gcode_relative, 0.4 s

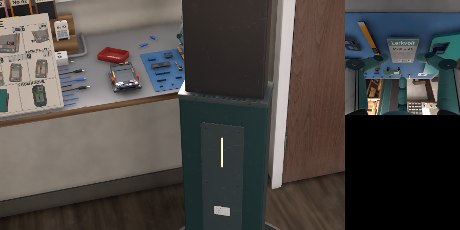R 409 198 39, -39 -21 -90, 2 -98 21, 70, tips 0 -43 151, 37 22 150, -37 22 151. Base. Camera -1395 -237 979, 80 24 -55, 26 -96 -5

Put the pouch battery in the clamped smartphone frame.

G91 G1 X-0.2 Y0.1 Z-11.6 A0.0 B0.0 C0.0 S69.3
